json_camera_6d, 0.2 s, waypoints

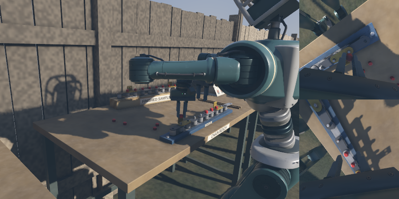R 286 -11 1178, -2 97 25, -54 -22 81, 40. L 148 71 1006, -3 97 26, -100 -2 -5, 18. Base. Camera 417, 3 -97 -25
{"right": {"position": [0.286, -0.011, 1.178], "rotation": [-0.839, 0.120, -0.531, -0.544, -0.220, 0.810], "gripper": 0.040}, "left": {"position": [0.148, 0.071, 1.006], "rotation": [0.041, 0.256, -0.966, -0.999, -0.016, -0.047], "gripper": 0.018}, "base": [0.000, 0.000, 0.000]}

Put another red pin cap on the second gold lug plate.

{"right": {"position": [0.285, -0.011, 1.178], "rotation": [-0.831, 0.122, -0.543, -0.556, -0.217, 0.802], "gripper": 0.040}, "left": {"position": [0.147, 0.095, 1.010], "rotation": [0.044, 0.256, -0.966, -0.999, -0.016, -0.049], "gripper": 0.000}, "base": [0.000, 0.000, 0.000]}
